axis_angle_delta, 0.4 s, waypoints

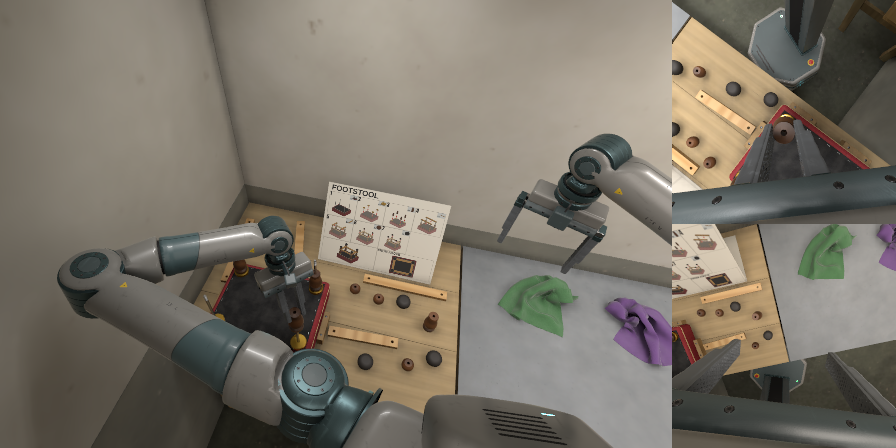R 602 31 516, 0 0 -100, 0 -100 0, 128. L 268 450 275, -11 -24 -97, -92 40 0, 30. Base. Camera -55 121 1176, 54 35 -76, 57 -82 3

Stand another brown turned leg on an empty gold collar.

right position: 0.0 0.0 0.0; rotation: 0.70 -0.71 0.03 0.1
left position: 0.0 0.0 -8.8; rotation: 0.44 -0.89 0.09 0.3; gripper: 0.0
base: 0.0 0.0 0.0
